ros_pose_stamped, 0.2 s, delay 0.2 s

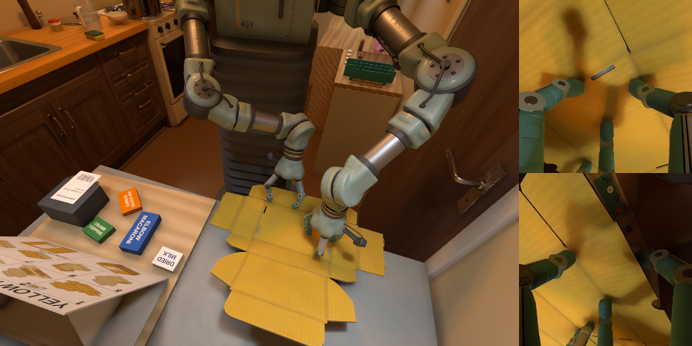R 356 138 10, 34 -5 -94, -35 92 -17, 77, tips 0 -46 146, 40 23 147, -41 23 147. L 491 260 17, 0 0 -100, 99 -13 0, 58, tips 0 38 147, 32 -17 146, -33 -17 146. Base. Camera 870 141 649, -69 -12 -72, -20 98 3
right_pose: {position: {x: 0.3557, y: 0.1382, z: 0.0100}, orientation: {x: -0.191, y: 0.966, z: -0.056, w: 0.164}}
right_gripper: {position: 0.0769}
right_thumb: {thumb_x: 0.0000, thumb_y: -0.0461, thumb_z: 0.1464}
right_index: {index_x: 0.0400, index_y: 0.0231, index_z: 0.1465}
right_middle: {middle_x: -0.0409, middle_y: 0.0231, middle_z: 0.1465}
left_pose: {position: {x: 0.4912, y: 0.2603, z: 0.0175}, orientation: {x: 0.753, y: 0.659, z: -0.001, w: 0.000}}
left_gripper: {position: 0.0584}
left_thumb: {thumb_x: 0.0000, thumb_y: 0.0382, thumb_z: 0.1467}
left_index: {index_x: 0.0321, index_y: -0.0169, index_z: 0.1463}
left_middle: {middle_x: -0.0330, middle_y: -0.0170, middle_z: 0.1464}
base: {forward: 0.0000, left: 0.0000, turn_left: 0.000}

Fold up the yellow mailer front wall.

right_pose: {position: {x: 0.3893, y: 0.1302, z: 0.0098}, orientation: {x: -0.165, y: 0.971, z: -0.061, w: 0.162}}
right_gripper: {position: 0.0767}
right_index: {index_x: 0.0394, index_y: 0.0228, index_z: 0.1465}
right_middle: {middle_x: -0.0397, middle_y: 0.0225, middle_z: 0.1465}
left_pose: {position: {x: 0.5285, y: 0.2454, z: 0.0069}, orientation: {x: 0.770, y: 0.638, z: 0.001, w: -0.001}}
left_gripper: {position: 0.0609}
left_thumb: {thumb_x: 0.0000, thumb_y: 0.0363, thumb_z: 0.1467}
left_index: {index_x: 0.0341, index_y: -0.0189, index_z: 0.1481}
left_middle: {middle_x: -0.0370, middle_y: -0.0171, middle_z: 0.1484}
base: {forward: -0.0212, left: -0.0088, turn_left: 0.042}
